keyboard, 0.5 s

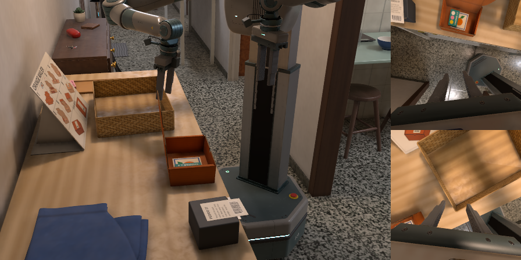R -122 630 1560, -13 99 5, 40 1 92, 66. L 235 487 1335, 0 100 0, -49 0 87, 44. Base. Camera 788, 0 45 89, 100 0 0

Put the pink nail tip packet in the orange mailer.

R> a87 f5 w80 e7
